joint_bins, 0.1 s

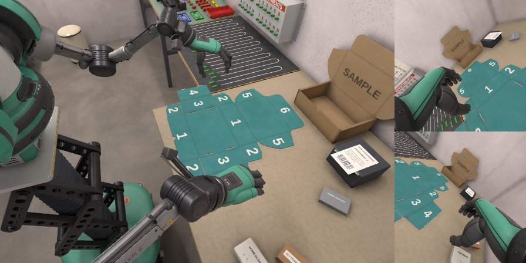R joints 37 82 -43 113 67 -39 22, 502 -321 172, 17 9 -98, 95 24 19, 64, tips 15 9 125, 21 88 125, 4 89 125, -12 90 122, -27 92 108. L joints 44 17 -28 97 22 -80 20, 600 89 220, 18 -7 -98, -96 22 -19, 65, tips 15 -9 125, 21 -89 126, 4 -90 125, -12 -90 122, -28 -92 108. Torso joints 341. Base. Camera 358 -539 693, 17 62 -76, 95 -30 -4

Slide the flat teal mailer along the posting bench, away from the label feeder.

131 111 126 117 125 130 117 185 128 128 128 128 128 128 128 128 128 128 128 128 128 128 128 121 134 132 124 135 146 117 185 128 128 128 128 128 128 128 128 128 128 128 128 128 128 128 128 128 128 128
